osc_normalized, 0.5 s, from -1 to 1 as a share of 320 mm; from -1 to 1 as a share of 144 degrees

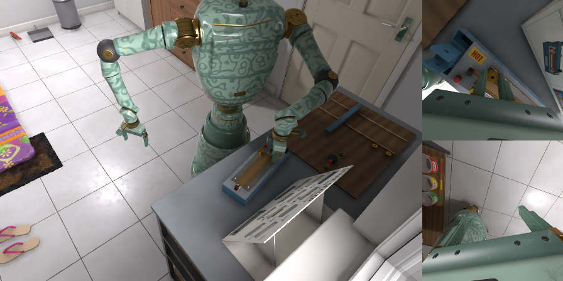R 103 -523 682, 0 0 -100, -56 -83 0, 110. L 507 41 884, 1 0 -100, 91 -41 1, 23. Base. Camera 1175 -427 1798, -65 19 -73, 24 97 3

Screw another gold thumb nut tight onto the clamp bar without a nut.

[0.000, 0.000, 0.000, 0.000, 0.000, 0.000, -1.00, 0.000, -0.002, -0.010, 0.000, 0.000, -0.083, 1.00, 0.000, 0.000, 0.000]
